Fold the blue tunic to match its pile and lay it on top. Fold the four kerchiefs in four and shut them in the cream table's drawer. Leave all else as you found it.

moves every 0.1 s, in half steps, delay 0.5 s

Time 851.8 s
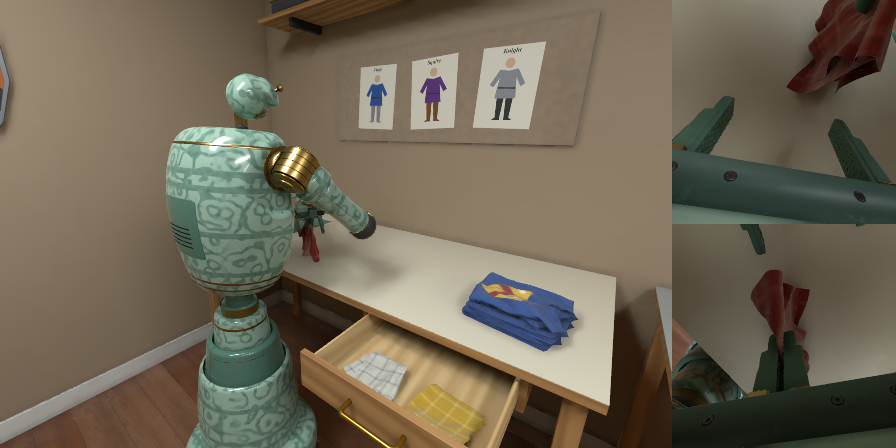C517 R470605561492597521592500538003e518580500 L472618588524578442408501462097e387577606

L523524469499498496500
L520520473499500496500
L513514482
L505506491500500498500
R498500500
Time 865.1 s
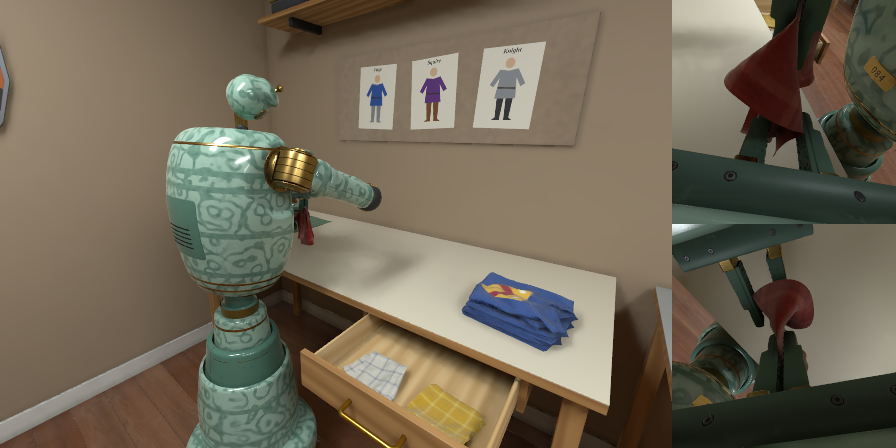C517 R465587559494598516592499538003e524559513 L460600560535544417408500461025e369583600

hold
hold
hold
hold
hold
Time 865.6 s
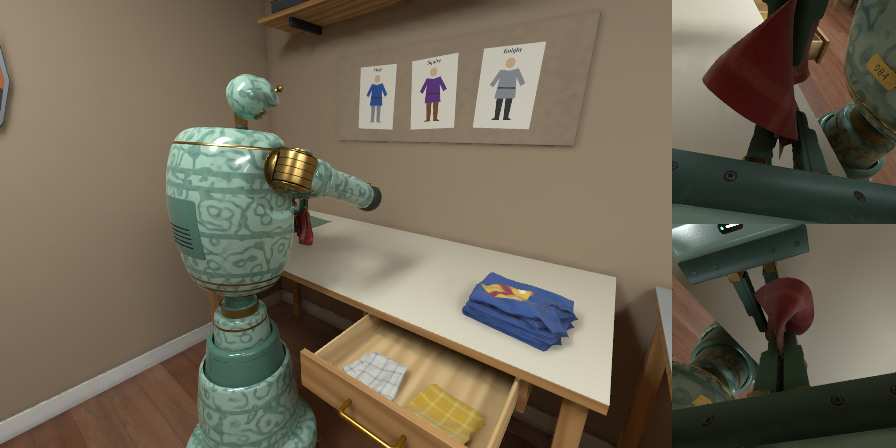C517 R465587559494598516592499538003e524559513 L460603558535544417408500461017e369584599

hold
hold
hold
L499502504
L497506508500500500496
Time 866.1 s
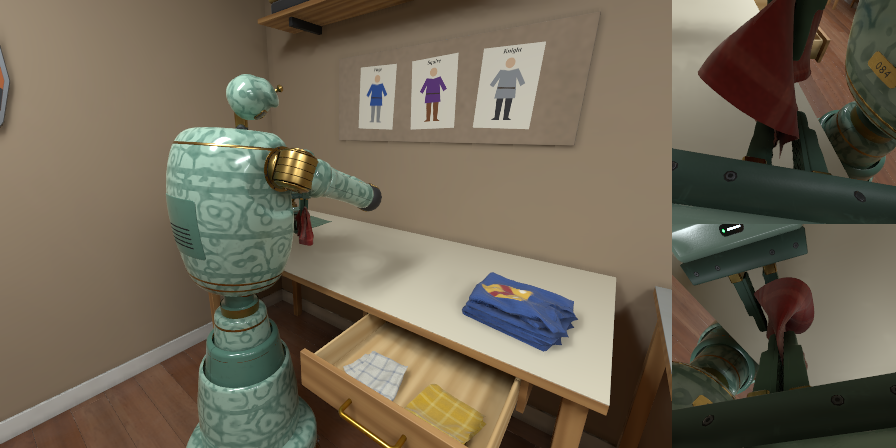C517 R465587559494598516592499538003e524559513 L460604558535544417408500461017e369584599

L494510515
L493512519500500500497
L491514521
L491514521
L489514521
L489512521
L489510521
L491508521500500500505
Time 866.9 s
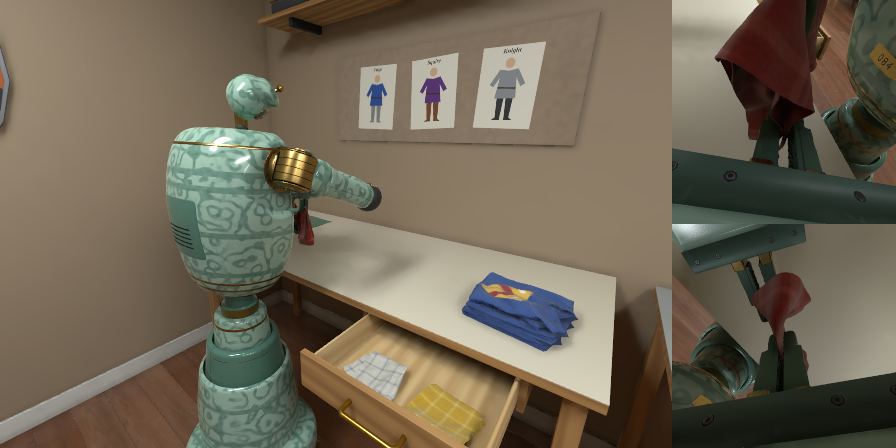C517 R465587559494598516592499538003e524559513 L459606561535544417408500461010e367584599

L491508523
L488508525
L489504523
L489502523500500500510
L489496521
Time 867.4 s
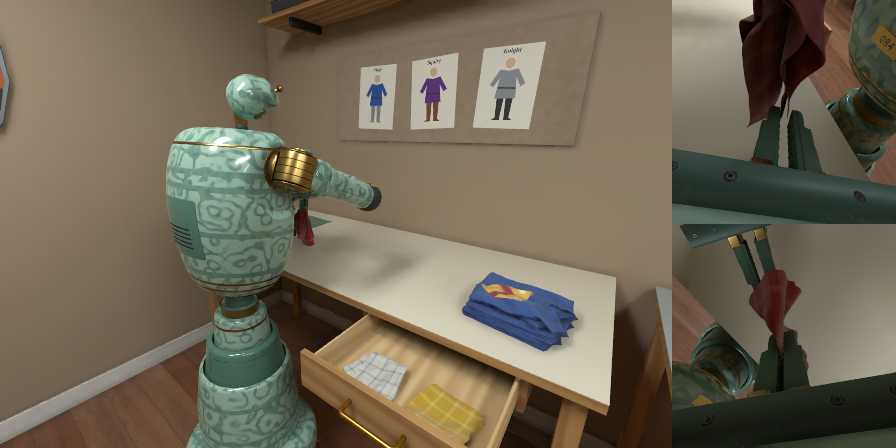C517 R465587559494598516592499538003e524559513 L456610567535544417408500461012e366583599

L491490521502500500511
L489488521
L489488521500500500510
L491486521
L491486521500500500507
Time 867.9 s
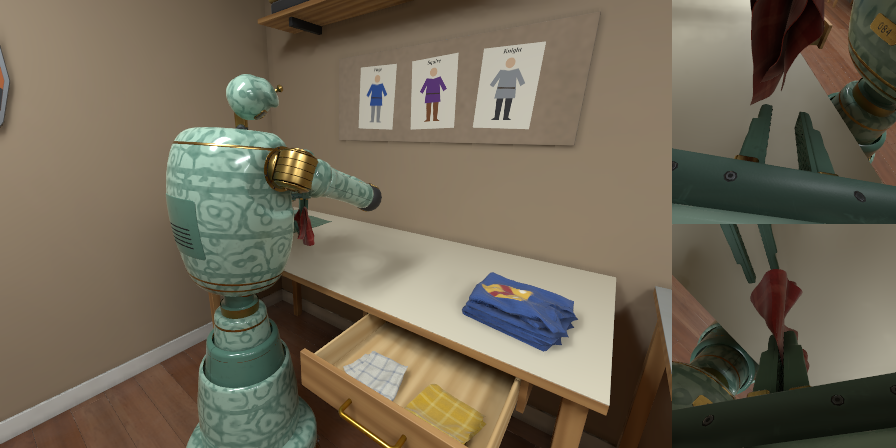C517 R465587559494598516592499538003e524559513 L453611573535543417408500461025e365581600

L491484519
L494482517500502500505
L496480518
L498480516500500500500
L498482512
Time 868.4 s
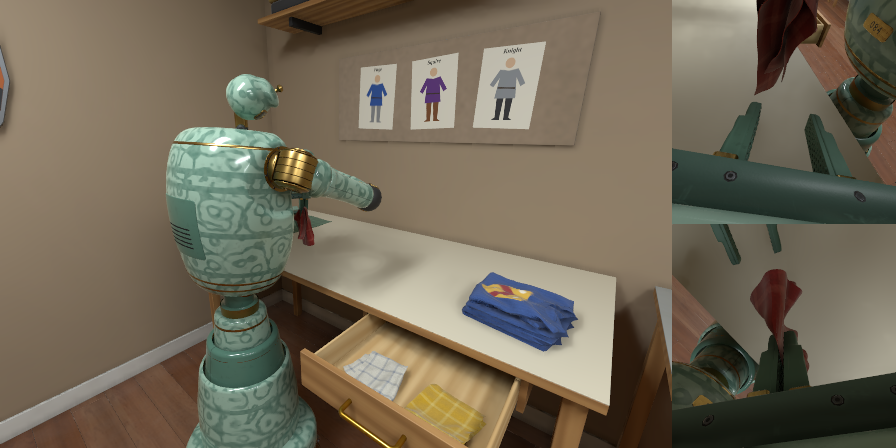C517 R465587559494598516592499538003e524559513 L451608579535544417408500461046e363578602

L499488508
L499494504
L500498500500500500503
L500498500
hold
